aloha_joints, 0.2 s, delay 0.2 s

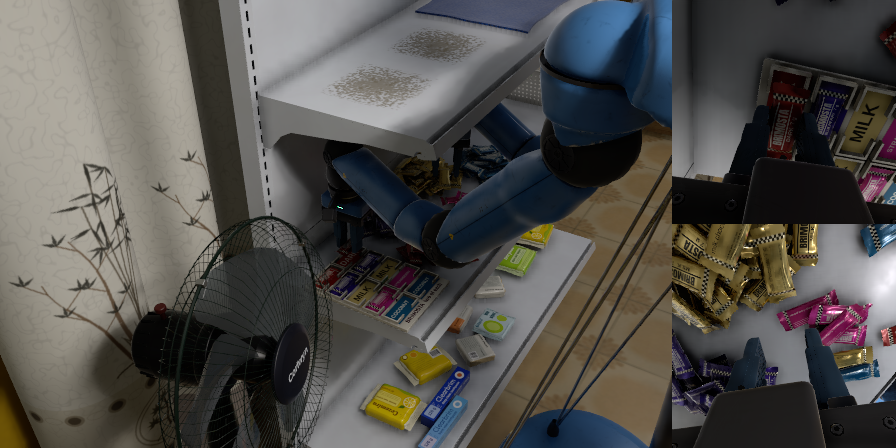R joints 12 19 97 0 -114 47, 534 -309 797, 4 -1 -100, -86 -51 -2, 37. L joints -22 34 67 2 -100 -66, 593 5 762, 1 -3 -100, -100 -4 0, 27. Torso joints 581. Base. Camera -126 999 1669, 49 -65 -57, -82 -57 -5
[-0.378, 0.585, 1.171, 0.030, -1.737, -1.151, 0.29, 0.202, 0.333, 1.692, -0.003, -1.987, 0.827, 0.39, 0.581, 0.000, 0.000, 0.000]

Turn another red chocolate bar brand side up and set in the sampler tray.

[-0.387, 0.602, 1.110, 0.002, -1.711, -1.174, 0.18, 0.202, 0.332, 1.693, -0.003, -1.988, 0.828, 0.39, 0.581, 0.000, 0.000, 0.000]
